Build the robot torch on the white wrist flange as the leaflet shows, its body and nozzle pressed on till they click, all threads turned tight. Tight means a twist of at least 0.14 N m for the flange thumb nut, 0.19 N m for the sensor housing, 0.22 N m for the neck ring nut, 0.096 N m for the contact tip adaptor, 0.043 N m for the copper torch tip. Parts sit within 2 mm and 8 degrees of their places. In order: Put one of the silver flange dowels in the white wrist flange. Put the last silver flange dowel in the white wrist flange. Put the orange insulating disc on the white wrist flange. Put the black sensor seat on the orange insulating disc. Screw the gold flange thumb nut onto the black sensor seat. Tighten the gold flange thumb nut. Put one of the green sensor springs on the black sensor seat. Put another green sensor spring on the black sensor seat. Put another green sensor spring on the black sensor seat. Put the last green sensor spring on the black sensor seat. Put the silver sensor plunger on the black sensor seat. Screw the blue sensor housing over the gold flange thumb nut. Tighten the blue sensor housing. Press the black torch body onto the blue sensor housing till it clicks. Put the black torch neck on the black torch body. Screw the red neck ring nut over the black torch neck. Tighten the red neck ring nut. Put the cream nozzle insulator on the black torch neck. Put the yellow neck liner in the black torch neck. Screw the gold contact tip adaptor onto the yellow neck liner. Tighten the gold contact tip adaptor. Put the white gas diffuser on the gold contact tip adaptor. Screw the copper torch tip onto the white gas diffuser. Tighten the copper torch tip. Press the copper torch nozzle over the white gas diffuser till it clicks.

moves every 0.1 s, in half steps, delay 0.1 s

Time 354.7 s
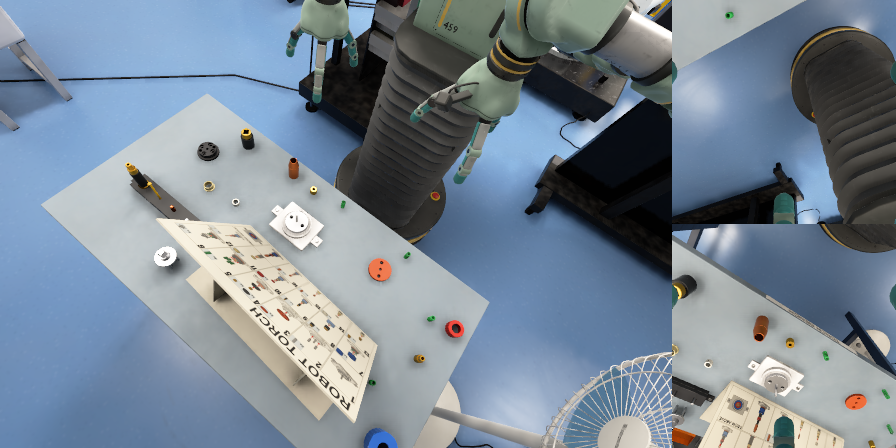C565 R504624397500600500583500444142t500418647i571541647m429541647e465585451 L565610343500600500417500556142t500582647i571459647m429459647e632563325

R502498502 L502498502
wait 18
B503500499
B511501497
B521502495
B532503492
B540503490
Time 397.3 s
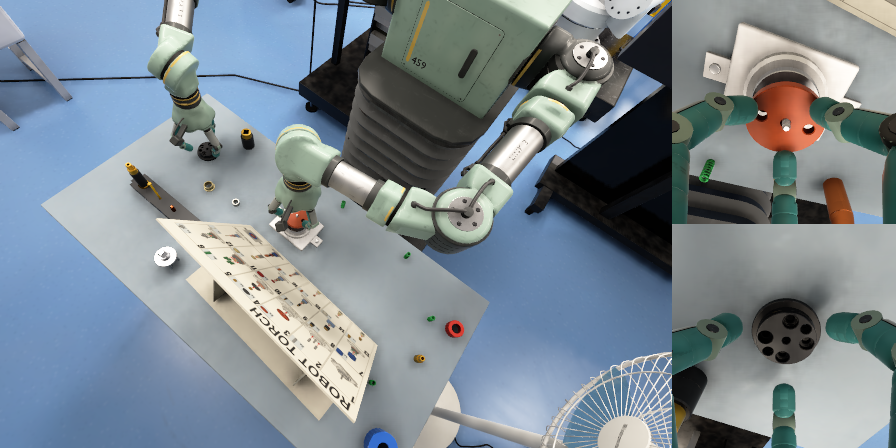C565 R432681385501600500425501566063t500461646i534520646m466520647e443597451 L495673332500600500402500481042t500528646i525486646m474486646e560612303

L502512500
L502512502
L504512501
L504512501
L502510502
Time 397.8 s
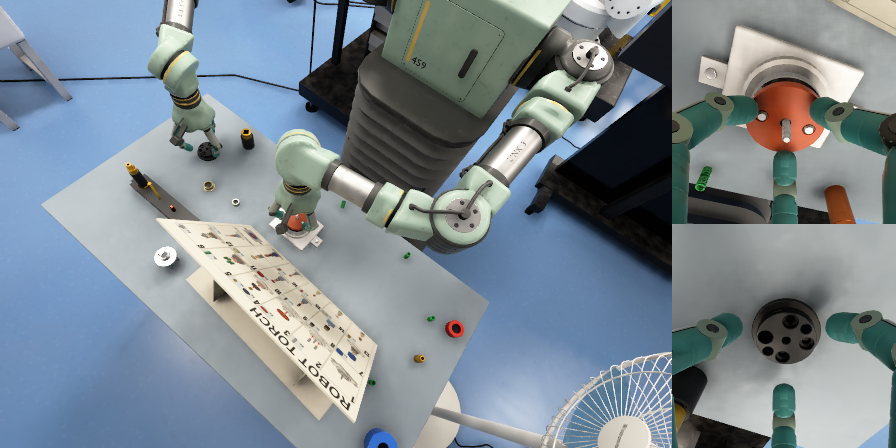C565 R432681385501600500425501566063t500461646i534520646m466520647e443597451 L495676332500600500402500481042t500528646i525486646m474486646e560614303

L502508500
L502506500
hold
hold
R502510502
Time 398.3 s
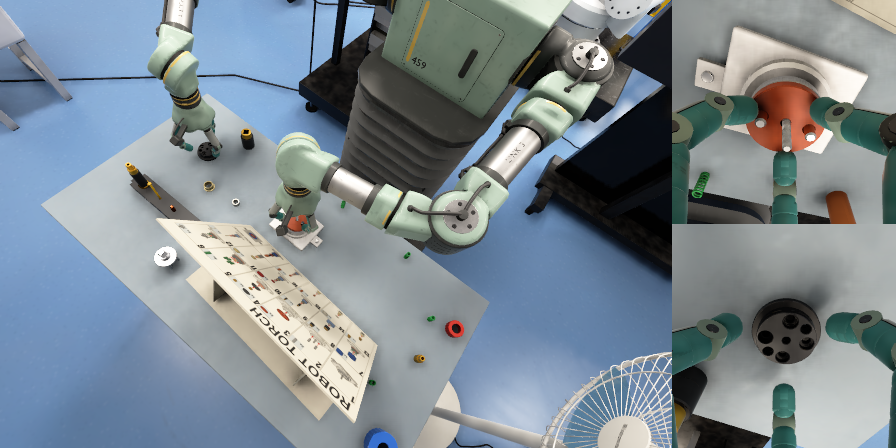C565 R432681385500600500425501566063t500461646i534520646m466520647e443597451 L495678332500600500402500481042t500528646i525486646m474486646e560615304

R501522504 Lt500495498i492504497m509504497
R501530504 Lt500504500i501499500m499499499
R500528502t500503500i497498500m504498500 L502494502t500510501i508495501m493495501
R502518502t500504500i496498500 L502474502t500511501i509494501m492494501
Rm504498500 L506450497500498500500t500498501i498500501m502500501
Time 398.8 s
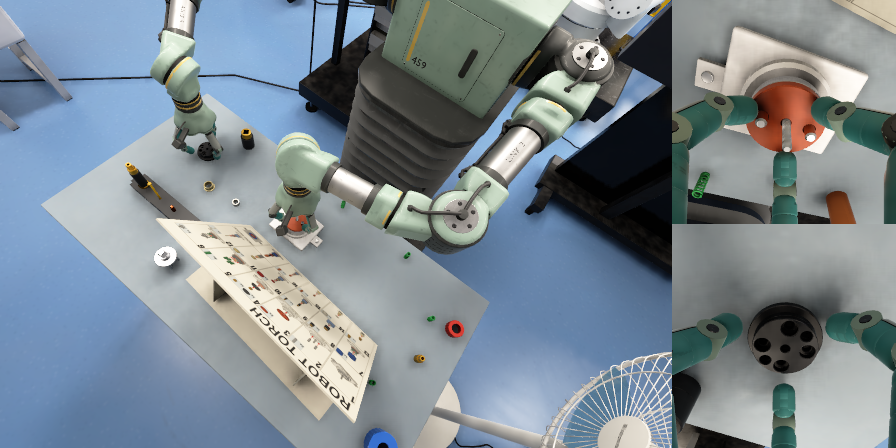C565 R432684386501600500425501566063t500461646i534520646m466520647e443598450 L495678332500600500402500481043t500529645i525486646m474486646e560615304

Rt500504500i496498500m504497500 L520428481500486500500t500489500i490505500m510506500
Rt500504500i496498500m504497500 L541422460502470498500i490506500m511506500
Rt500504500i496498500m504497500 L565438429504450498500t500492500i493504500m507504500
R502496500t500504500i497498500m504498500 L584458404508436497500t500496499i495503498m505503498
Rt500504500i497498500m504498500 L596478389508426497500t500498500i497502500m503502500e609512435
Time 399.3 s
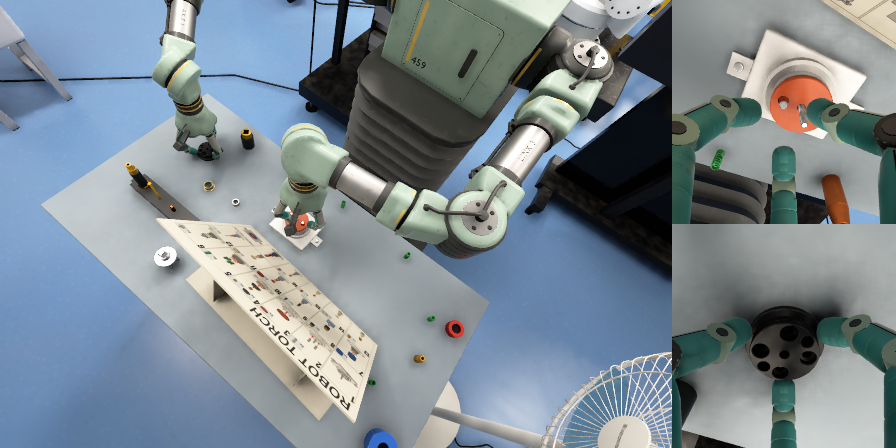C565 R432686386501600500425501566049t500467646i528517646m472516647e443599450 L499667328500600501405501469034t500525646i522487647m478487647e564609299

Rt500504500i497498500m504498500 L604488382510422497500t500499499i498501499m503502499e619522440
Rt500499500i499499500m502499499 L603496378508420497500t500496499i495503498m506503498
Rt500503499i495497498m506497498 L603498376508420499500t500500501i499500500m501500500
Rt500506498i491494497m510494496 L601500374508420499500t500497500i496502499m503502499
Rt500509497i489494496m511494496 L599502374508420501500t500499501i501499502m498499502
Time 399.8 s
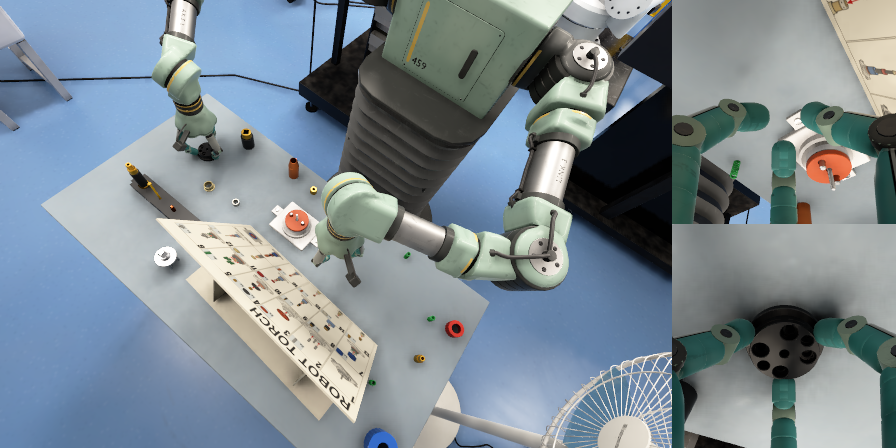C565 R432686386500600500425501566045t500469646i527516647m474515647e443599450 L516665308500600506428504430024t500522645i517490645m484490645e587611287

L596504373508420501500t500498499i499501500m502501500
L594506371508420503500t500501500i502499501m498499501
L592508367506420503500t500500501
L587510366507420505500t500500501
L581514362505420505500
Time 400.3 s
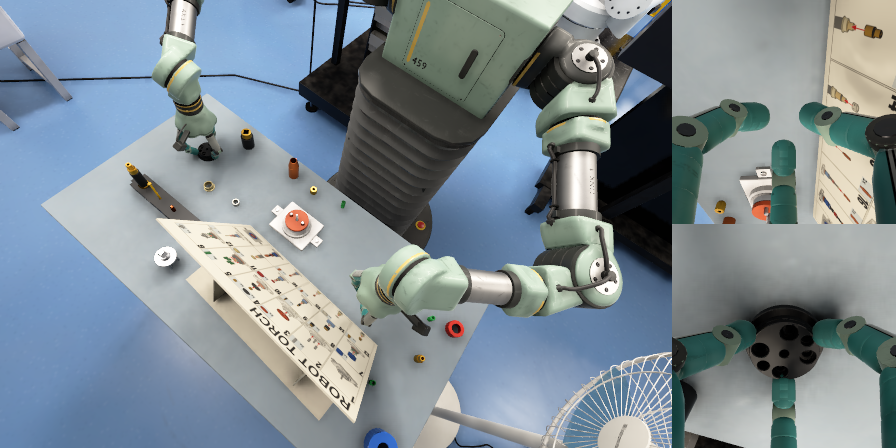C565 R432686386500600500425501566043t500470646i526515646m475514646e443599450 L535666280494599511479510403024t500521646i517490646m483490646e609614282

L573516359505418505500
L556522358505420505500
L536528358503420508500
L500534379503426508500
L468538407501434506500
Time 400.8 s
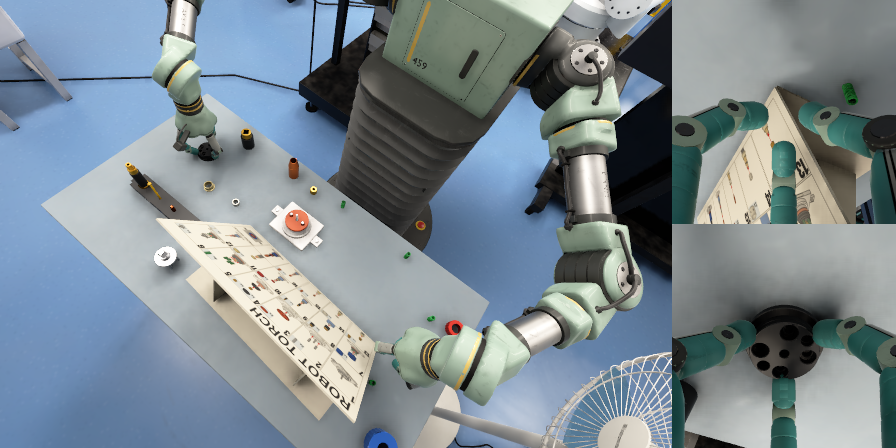C565 R432686386500600500425501566043t500470646i526515646m475514646e443599450 L547670253485598509531514406025t500520647i518489646m482490646e618616282

L446536444501444506500
L440534475499456504500
L455522494498470502500e447522513
Le467518510
hold
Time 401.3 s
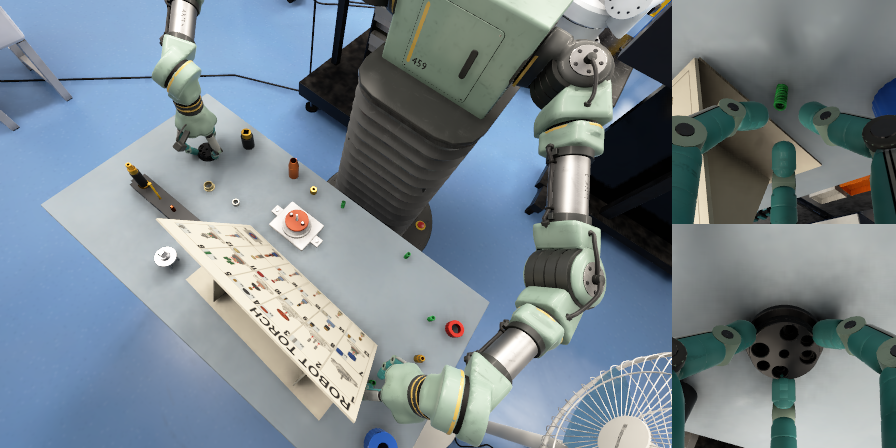C565 R432686385500600500425501566043t500470646i526515646m475514646e443599450 L539677241479598504562517424025t500520647i518489646m482490646e606620284

hold
hold
hold
hold
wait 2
L501498504
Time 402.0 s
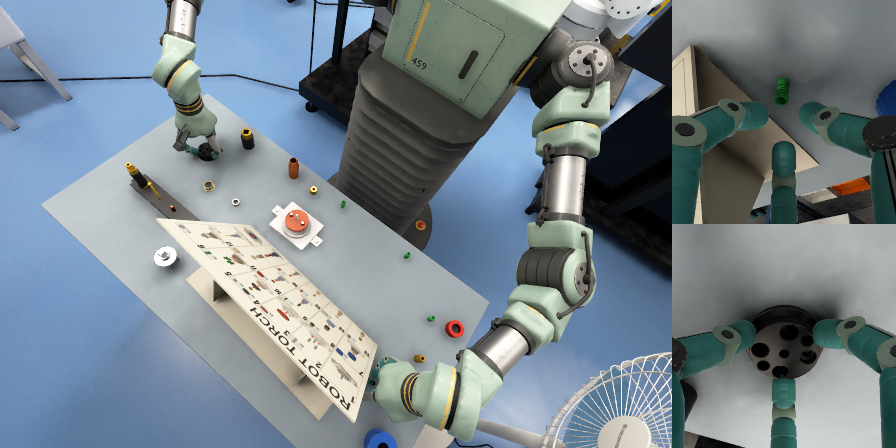C565 R432686386500600500425501566043t500470646i526515646m475514646e443599450 L538678241479598503565516425025t500520647i518489646m482490646e605622284

hold
hold
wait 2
R509478495500506500500
R521458487500512500500
R546442464500524500500
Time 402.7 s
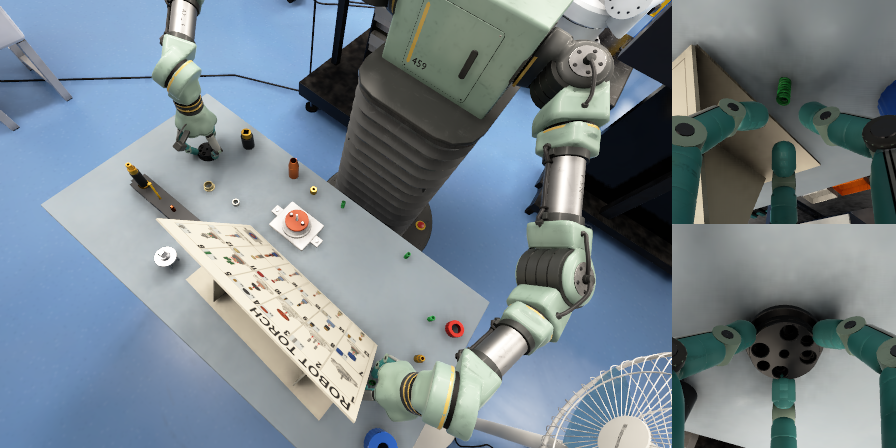C565 R432686386501600500425500566043t500470646i526515646m475514646e443599450 L537678241479598503564516425025t500520647i518489646m482490646e605622284

R571436444500536500500
R595440423500546500500
R608444413500552502500
R615450408500554500500
R617456406500556500500
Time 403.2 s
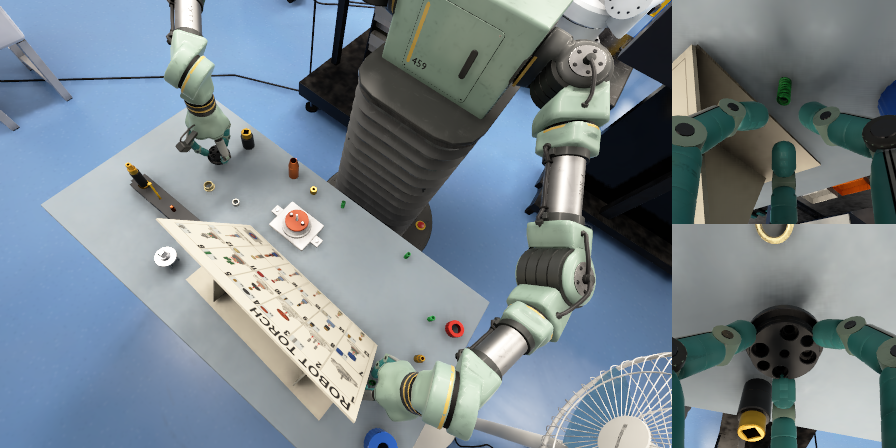C565 R444675375500600500442501581043t500471646i526515646m475514646e442596443 L537678241479598503565516425025t500520647i518489646m482490646e605622284

R619460406500556500500
R621464406500556500500
R621466406500556500500
R623468405500556500500
R621472406500556500500
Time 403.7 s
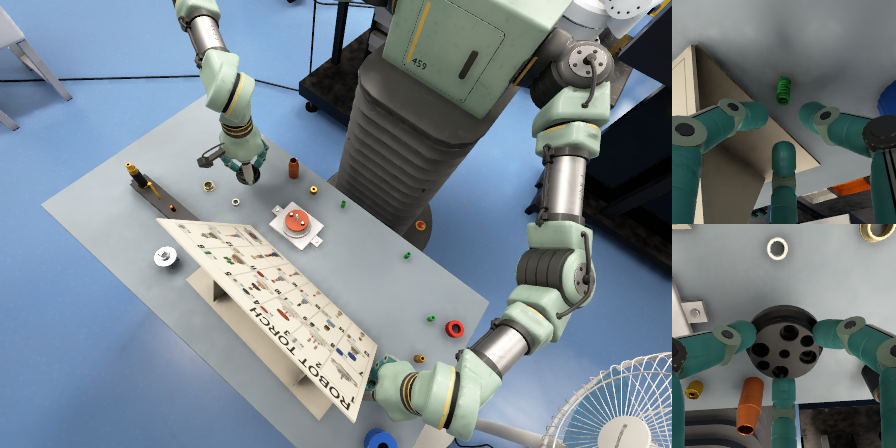C565 R466668356500600500475500597043t500471646i526515646m475514646e444596422 L537678241479598503564516425025t500520647i518489646m482490646e605622284

R619476406500554500500
R612484413498550500500
R601494422498546500500i490493496m509494496
R579508439498538500500
R557520456498528498500
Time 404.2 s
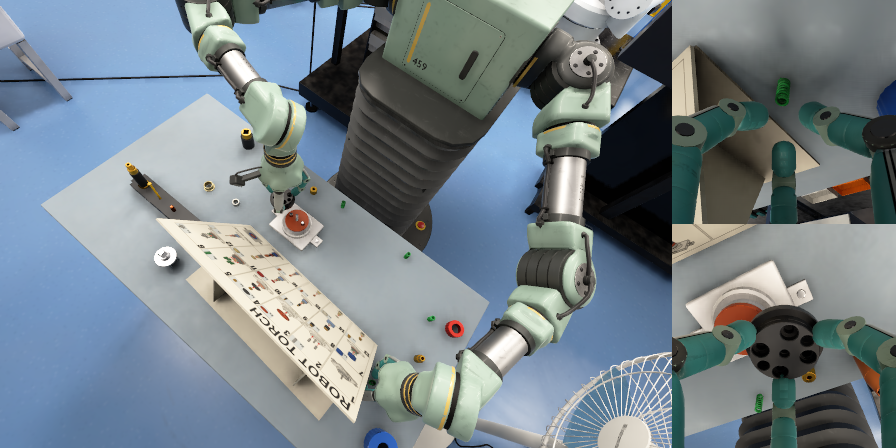C565 R488664338499600500510500600043t500471646i526515646m475514646e452597398 L538678241479598503564516425025t500520647i518489646m482490646e605622284

R533520478500518498500
R515512490
hold
hold
R500498502
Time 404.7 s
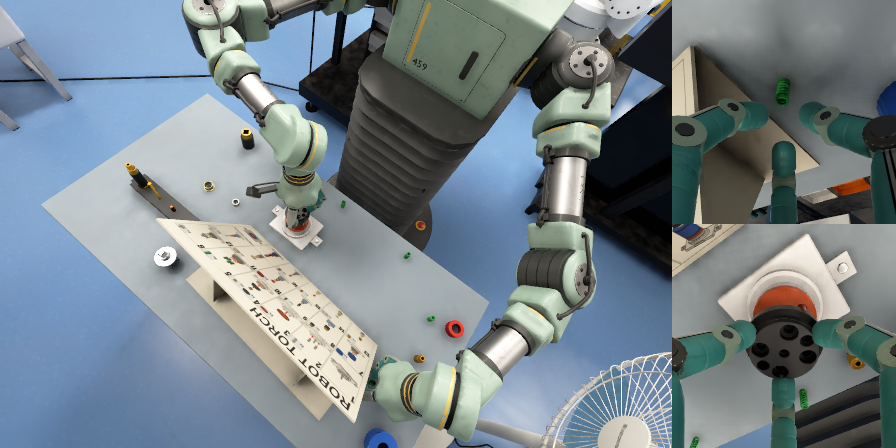C565 R495668332500600500523500597043t500470646i526515646m475514646e456601390 L538678241479598503564516425025t500520647i518489646m482490646e605622284

hold
hold
hold
R499498504
hold
hold
R499498504
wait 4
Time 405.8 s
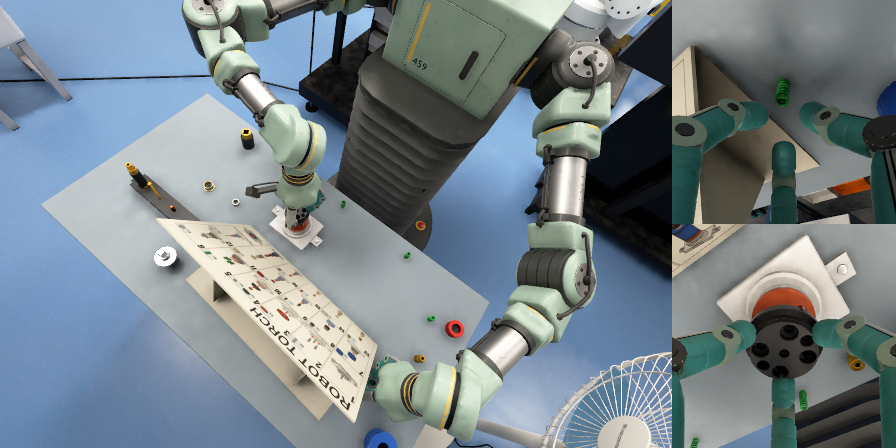C565 R495668333500600500523500597043t500470646i526515646m475514646e456601391 L538678241479598503564516425025t500520647i518489646m482490646e605622284

R500500502500498502500
R500502502500496502500
R502506502
R502508502
R502512504
R501512504
